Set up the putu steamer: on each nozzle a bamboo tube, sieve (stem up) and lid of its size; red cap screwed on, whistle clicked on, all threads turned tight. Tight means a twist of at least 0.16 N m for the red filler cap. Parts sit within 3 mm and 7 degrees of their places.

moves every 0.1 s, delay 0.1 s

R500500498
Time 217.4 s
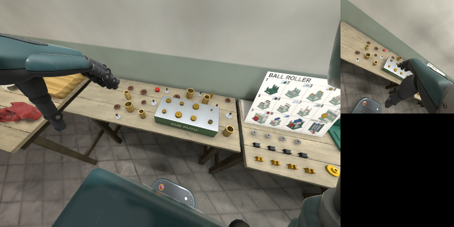C555 R457543290500600500537500593096t515488623i521606624m504606625r487607622l472604602e529489275

hold
Ri501500500r500489501l500498501
Ri502500500m501500500r500458494l502476507
Ri502500500m502500500r502437467l506446496
Rm502500500r503449447l507439468
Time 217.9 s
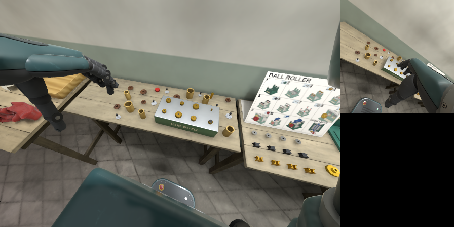C555 R457543290500600500537500593096t515488623i523605624m505606625r488563614l474577609e529489275

Rr502476456l505461455
Rr501496479l501489465
Rl500501483
Ri501498501r500501495
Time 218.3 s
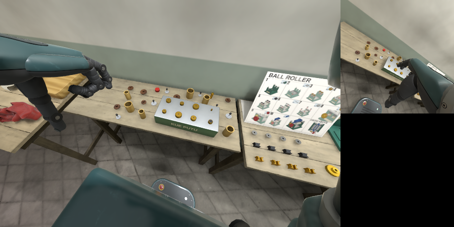C555 R457543290500600500537500593096t515488623i523606624m506606625r490539570l478539564e529489275

R499505505500498500500t500506501i500491501m500494500r500501496l501500497e502498497
R499514513500496500500t500511501i500486501m500488500e504494494
R500526522500492500500t500511501i500488500m500488500e505492492
R500538528500489500500t500512500i500490500m500488500e503492492
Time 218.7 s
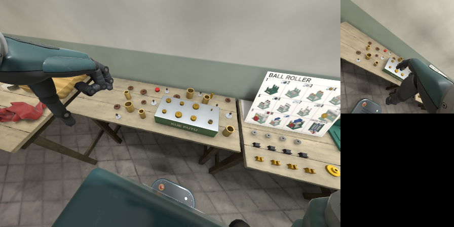C555 R457547294500600500533500594085t515496624i523594626m506598625r490540566l479539560e530488274

R500545531501487500500t500513500i500489500m500488500e500496495
R500547531501486500500t500513500i500489500m500488500
R500548530501485500500t500507500i500501500m500493500
R500549530500484501500t501514499i500495499m500494499r500500498l500500499e510535537
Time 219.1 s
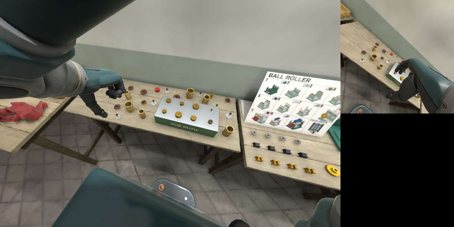C555 R457565307500600500515500599057t515511624i523581626m506583625r490540566l479539560e531487274

R500549530500484501500t500501500i500497500m500498500r500500499e516550546
R499549530500484500500t500502500m500497500e520561549
R499549530501484500500t500512498i500494499m500492499e521567544
R498548529501483501500t502529493i499487498m500485496r500500497l500500498e522570536
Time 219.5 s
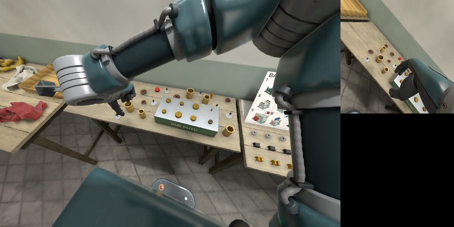C555 R457585320500600499492501600048t515516624i523578626m506579625r490540565l479539559e536505290

R499548530501483501500t500498500i500501500m501500500r500500501l500500501e523575529
R500548531501484500500i501505501m500506502e521576521
R499548531501485500500i501507501r500500502e519576513
R499548531501485501500e515575507
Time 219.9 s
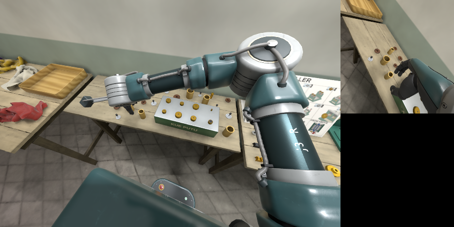C555 R457605332500600500469500595042t515520624i524577625m506576625r490540566l479539560e544534303

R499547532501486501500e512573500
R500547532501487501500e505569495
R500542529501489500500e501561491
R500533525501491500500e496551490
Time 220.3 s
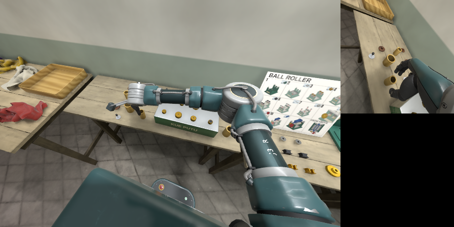C555 R457627346500600500449500586047t515516624i524578625m506578626r490540566l479539560e548570302

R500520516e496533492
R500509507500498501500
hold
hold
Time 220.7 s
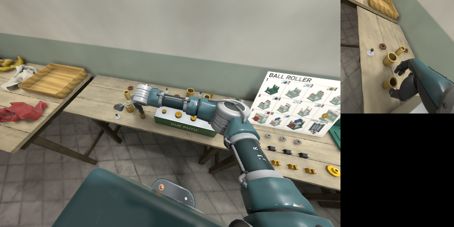C555 R457633351500600500445500584047t515516624i524578625m506578626r490540566l479539560e547578300

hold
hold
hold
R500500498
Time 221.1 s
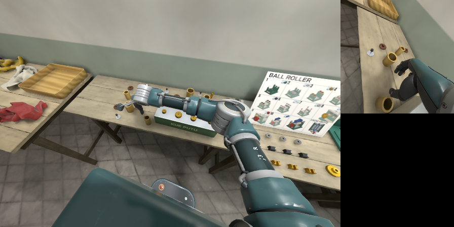C555 R457633351500600500445500584047t515516624i524578625m506578626r490540566l479539560e547578300

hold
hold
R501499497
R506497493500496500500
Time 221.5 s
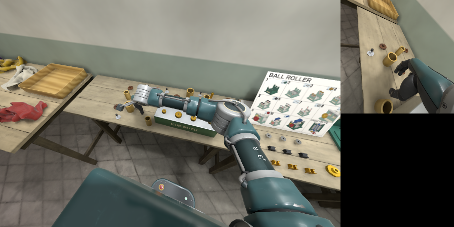C555 R457633351500600500445500584047t515516624i524578625m506578626r490540566l479539560e548578300

R512495487500492499500
R518497482501489499500e526510492
R521501478500487500500e530514489
R520504479500487500500
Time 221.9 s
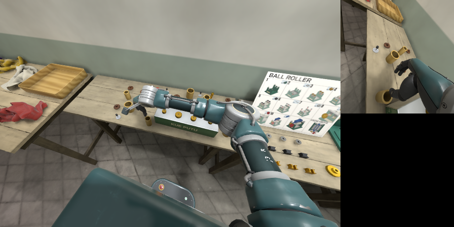C555 R462632345500600501436500577047t515516624i524578625m506578626r490540566l479539560e554579299

R516502483500490500500
R509502490
R503501496
hold
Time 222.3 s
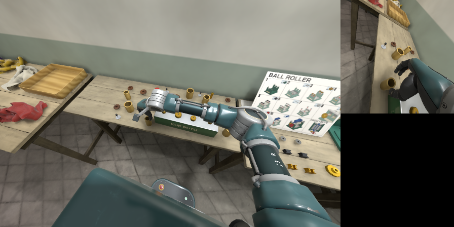C555 R468633339500600500427500569047t515516624i524578625m506578626r490540566l479539560e563581296

hold
R499500499500499500500
hold
hold
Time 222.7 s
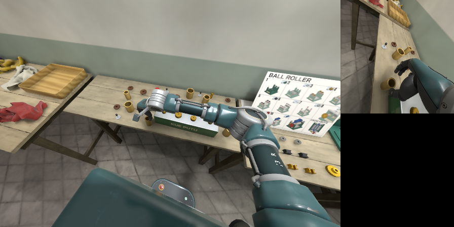C555 R468633339500600500427500568047t515516624i524578625m506578626r490540566l479539560e563581296

R501506498
R503513497500501500500t500503500i500497500m500497499
R502518497t500505500i500495500m500494499
R501518498i500495500m500495500
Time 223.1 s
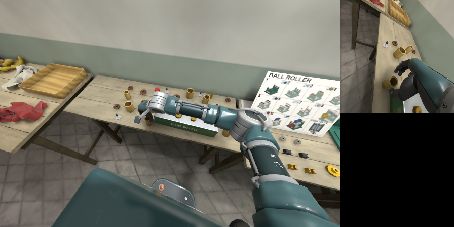C555 R469636339500600500427500569044t515517624i524576625m506576625r490540566l479539560e564583295

R499513499t500504500i500495500m500496500
R499507499t500503500i500495500m500496500
Rt500503500i500495500m500495500
Rt500503500i500495500
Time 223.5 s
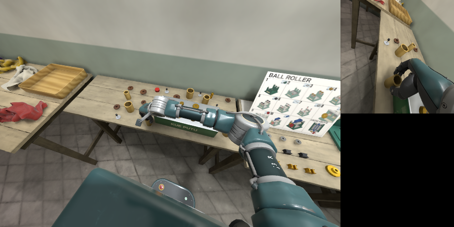C555 R468641338500600500427500569033t515522624i524569625m506570625r490540566l479539560e563586294

Rt500499500i500495500m500495500
Rt500501500i500499500m500499500
R500498500t500508499i499498499m500497499r500500499l500500499
R500487500t501516497i499496498m500496498r500500497l501500497
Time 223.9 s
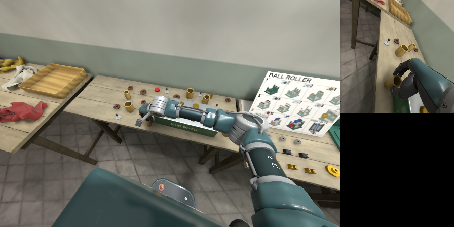C555 R468641339500600500427500569031t515522624i524567625m506568625r490540566l479539560e563586294

R500474499500501500500t501519496i499493498m500493497
R501460499500503500500t501516496i499492498r500500497l501501497
R503451500500504499500t501516496i499491498m500491497r500500497l501500497e505473508
R505446501500505499500r500500497e504469509
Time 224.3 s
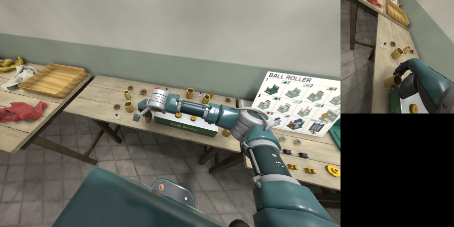C555 R469626339500600500430500571029t515524624i524567625m506568625r490540562l479540556e565579296

R508447502500505500500r500500497l500500498e508470506
R515450504499505500500r500500497l500500498
R524455507500505500500
R534470510500505500500r500501498l500501498
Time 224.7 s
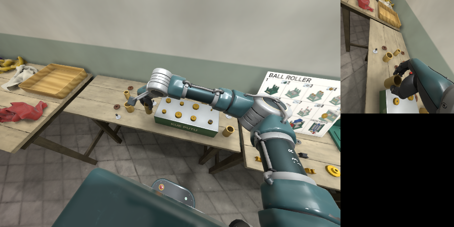C555 R474608340500600500435500576028t515524624i524567625m506568625r490540559l479539553e568570298

R541485512500505500500
R538498512500504500500
R529505509r499501499l500501499
R515506504500501499500
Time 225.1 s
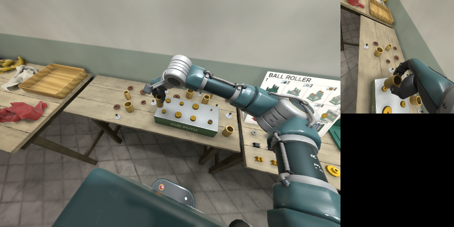C555 R489602345500600500440500580028t515524624i524567625m506568625r491540557l479540552e578566294

hold
Rr500502499l500501499
hold
hold
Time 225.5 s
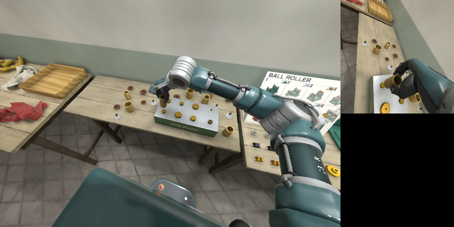C555 R492604346500600500440500580028t515524624i524567625m506568625r490543556l478542551e580567292

hold
hold
hold
R498500500
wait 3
R499508500
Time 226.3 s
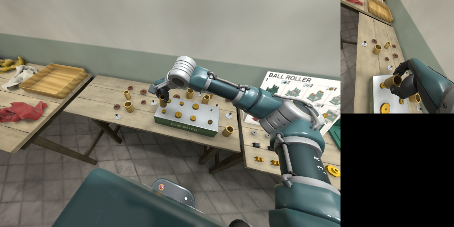C555 R492604346501600500440500580028t515524624i524567625m506568625r490543556l478542551e580567292

R499517501
R499524502
R499525502e499511498
R499523501
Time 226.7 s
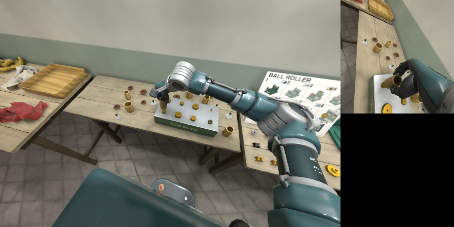C555 R492611347501600500440500580028t515524624i524567625m506568625r490543556l478542551e580571292

R499518500
R499514500
R498512499t501513497i499493498m500493498
R498511499t500504499i500498499m500498499
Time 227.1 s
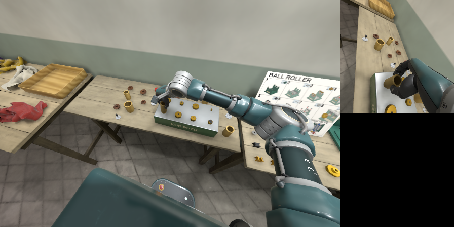C555 R492618347500600500440500580028t515524624i524567625m506568625r490543556l478542551e580574291

R499510499t500499500i500501500m500501500
Rt500499500i500502500
R499502500t500499500i500502500m500502500
Rt500498500i500503500m500502500
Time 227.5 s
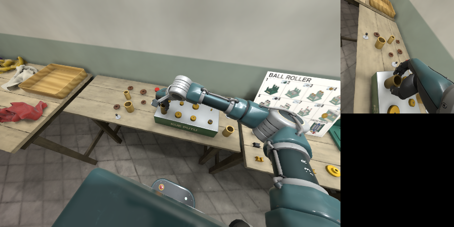C555 R492621347501600500440500580032t515522624i524568625m506569625r490543556l478542551e580576290

Rt500495500i500507500m500506500r500499501l500499501
Rt500493500i500508500m500507500r500497503
Rt500496500r500498506l501498505
Ri499503500l501499503
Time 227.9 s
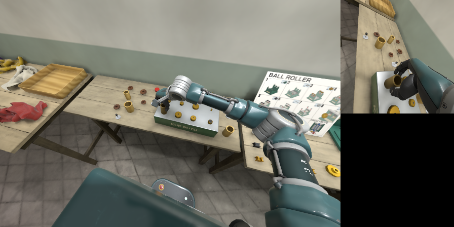C555 R492622347501600500440500580042t515518624i524575625m506575625r490541557l478541551e580576290

R499497499r500500503l501499506
R499487499r500500502l500499504
R501478501500501500500t500498500i500502500m500502500r500500502l500499504
R511477512500503500500t500493500i500507500m500508500r500500502l500500502
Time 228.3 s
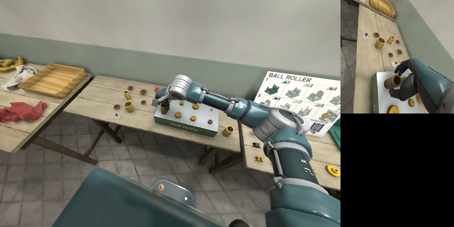C555 R492618347500600500440500580047t515516624i523577625m506577625r490540563l478539558e580574291

R522484524500505500500i500507500m500507500r500500502
R530497533500507500500r500500502e506494498
R532509536500507500500e505499497
R532516536500508500500e502503498
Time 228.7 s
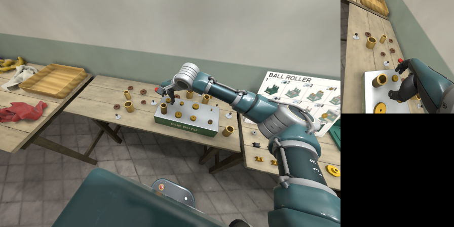C555 R500613356500600500445500584060t515510624i524584625m506584625r490540565l478539559e582571291

R532519535500508500500
R531520535500508500500
R531520536501508500500
R531521535501508500500
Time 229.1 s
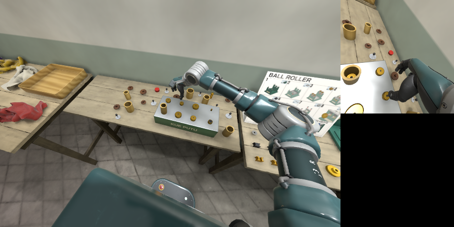C555 R515622372500600499456501590061t515509624i524584625m506585625r490540566l478539559e581574290

R531521535501508500500
R530521534500507500500
R529519533500507500500e481502508
R525513528501505500500
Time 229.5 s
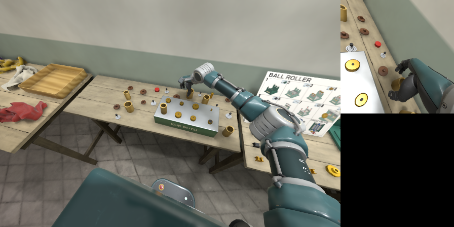C555 R529631387499600499466501594061t515509624i524584625m506585625r490540566l478539559e575576293

R519507522501504500500
R510503512
hold
R499499499501500499500
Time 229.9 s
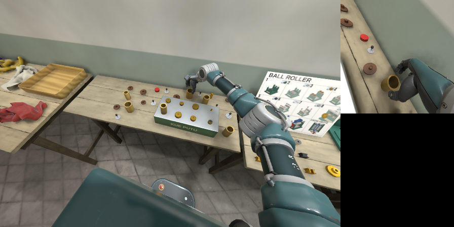C555 R536634395499600499470500595061t515509624i524584625m506585625r490540566l478539559e570576294

hold
hold
hold
R499504499
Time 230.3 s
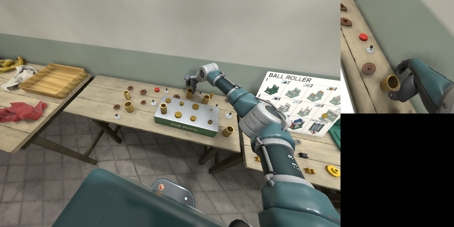C555 R536634395500600500470500596061t515509624i524584625m506585625r490540566l478539559e571576294

R500509499t500504500i500497500m500497500
R500515499t500506500i500495500m500495500
R500517499t500506500i500495500m500495500
R499513498t500505500i500495500m500495500
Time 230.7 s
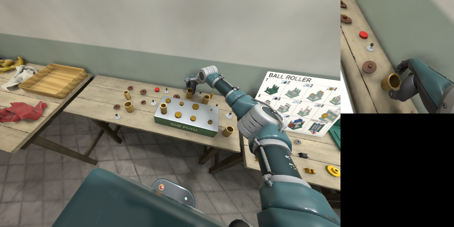C555 R536638395500600500470500595053t515513624i523581625m506581625r490540566l478539559e569578294

R499506499t500504500i500495500m500495500
Rt500504500i500495500m500495500
Rt500499500i500495500m500498500
Rt500504500i500499500
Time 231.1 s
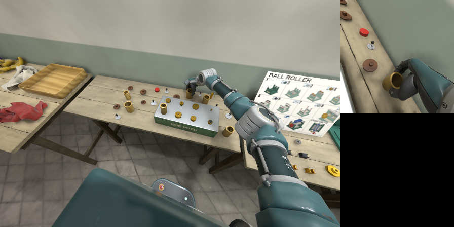C555 R536641395500600500470500595046t515515624i524575625m506576625r490540566l478539559e568580294

Rt501511499i500497500m500496499r500500498l501500498
R499498498t501519497i499495499m500493498r500500497
R499488495i499493499m500492498l501500497
R499476491t501518496i499490498m500490497r500500497
R501466480m500489497r500500497l500500498
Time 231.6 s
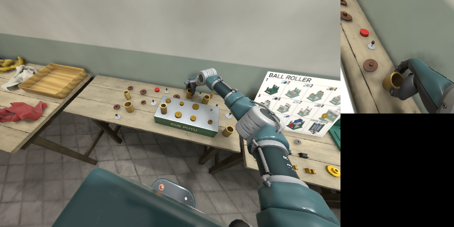C555 R536638393500600500470500595043t515518624i524576625m506576625r490540563l479540557e572578293

R501461470500501499500l500500498e537483486
R502461463i499491499r500500497l500500498e539482482
R502462461e535482482
R502464459m500490498r500501497l500501498e532486480
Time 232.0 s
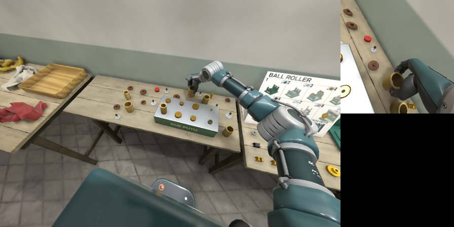C555 R537625384500600501471500596043t515518624i524575625m506576625r490540560l479540555e584573288

R501465458e529486480
R501467457
R502470458r499501499l500501498
R501477463499501500500
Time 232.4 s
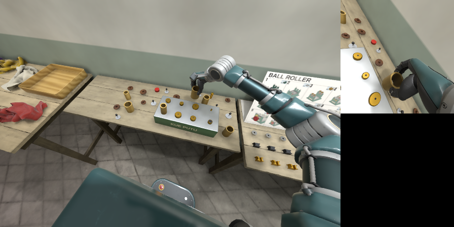C555 R538609365500600501472500596043t515518624i524575625m507576626r490541557l479541553e599566277

R500485471
R499493484r500501499
R499497494
hold
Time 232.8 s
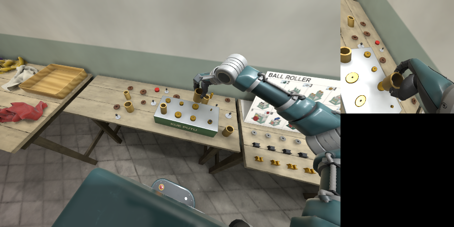C555 R538604355500600500472500596043t515518624i524575625m507576626r490542556l478541551e603565274

hold
hold
R499508499
R499516499
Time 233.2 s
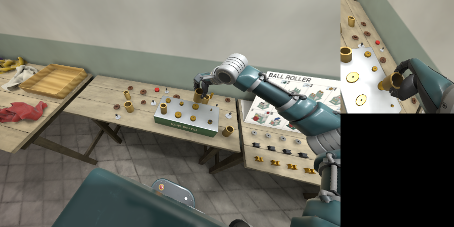C555 R538605355500600500472500596043t515518624i524575625m507576626r490542556l478541551e603565273

R499524499
R499524500
R498522499
R498518499
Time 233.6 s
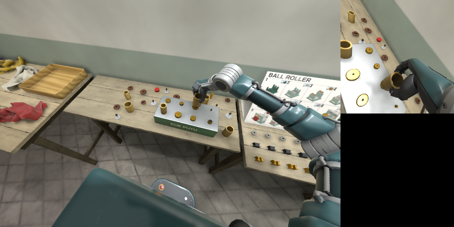C555 R539614355500600500472500596043t515518624i524575625m507576626r490542556l478541551e603569272

R498514499
R499511500t501513498i499494499m500493498r500501500e500503499
R499510500t500505500i500498500m500497500e500502499
R499510499t500499500i500501500m500501500r500499500
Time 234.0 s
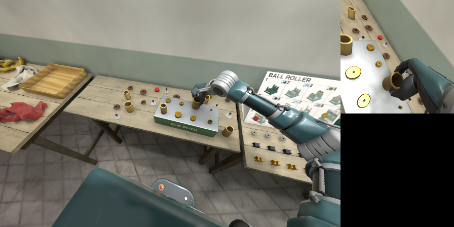C555 R538619355500600500472500596043t516518624i524575625m507576626r490543556l478541551e602572272

R499506499t500499500r500499500
Rt500499500i500502500m500502500
Rt500498500i500502500m500502500
Rt500495500i500506500m500506500r500500501l500499501
Rt500493500i500507500m500507500r500498503l501498503
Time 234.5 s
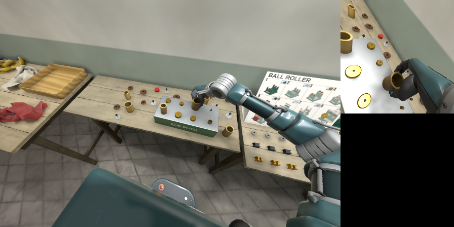C555 R539622355500600500472500596048t515515625i524578626m507578626r490542556l478541551e602573272

Rt500495500r500499506l501498505
Rm500502500
R498497499r500500503
R499486499r500500502l500500502
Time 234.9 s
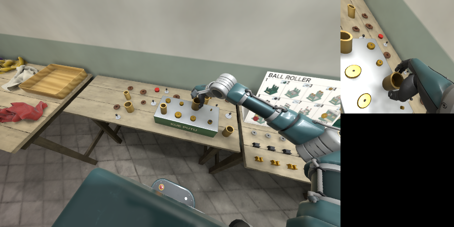C555 R539622355500600500472500596060t515509625i524584626m507585626r490541562l479539556e602573272

R501475502t500503500i500498500m500497500r500500504l500500504
R514480516501502500500t500504500i500499500m500498499r500500503l500500503
R526494530500504500500t500510500i499496500m500495499r500500501l501500500
R534510538500506500500t500501500i500499500m500499500r500500501l500500501
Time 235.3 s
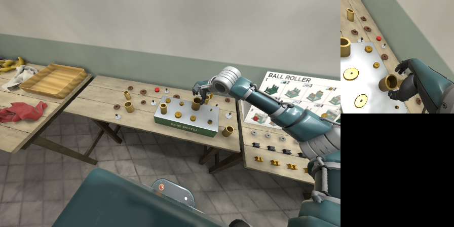C555 R543615359500600500474500597056t515512625i524583626m507582625r490540565l479539559e602570274

R534521538500506500500t500507500i500495500m500496500r500500499l500500499e491505509
R531531534501506500500t500496500i500500499m500501500r500500501l500500501e489508510
R527535530501505500500i500501500e486513510
R519534522501504500500i500502500
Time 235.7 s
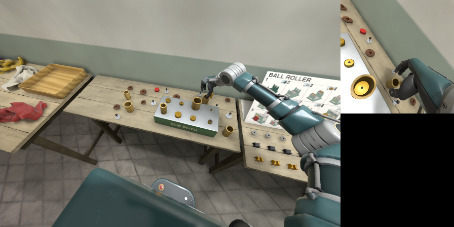C555 R555622373500600500481500598048t515517625i524579625m507580625r490540565l479539559e599571276

R512529514501503499500
R506517507501502499500
hold
hold
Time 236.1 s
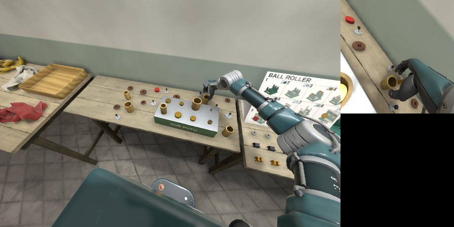C555 R561634379500600500485500599055t515512625i524582625m507582625r490540566l479539560e594577279

hold
hold
R499505499
R499511500t500503500i500497500m500497500
